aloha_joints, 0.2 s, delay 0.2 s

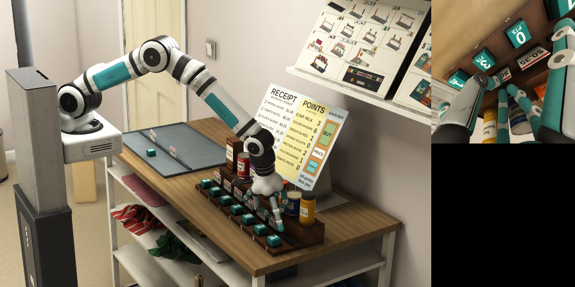R joints 53 54 78 15 42 -61, 496 -515 79, 22 -1 -98, 97 -5 22, 14, tips 0 -14 146, 109 -36 132, 9 12 147, -9 12 147, -110 -36 132. Torso joints 779. Base. Camera -550 -1974 1003, 46 81 -36, 87 -50 0
[0.932, 0.936, 1.356, 0.257, 0.724, -1.062, 0.09, 0.000, -0.014, 0.146, 0.109, -0.036, 0.132, 0.009, 0.012, 0.147, -0.009, 0.012, 0.147, -0.110, -0.036, 0.132, 0.779, 0.000, 0.000, 0.000]

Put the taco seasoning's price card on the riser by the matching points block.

[0.857, 0.713, 1.602, 0.242, 0.691, -0.986, 0.08, 0.000, -0.014, 0.146, 0.112, -0.036, 0.130, 0.008, 0.011, 0.147, -0.009, 0.012, 0.148, -0.113, -0.037, 0.129, 0.779, 0.000, 0.000, 0.000]
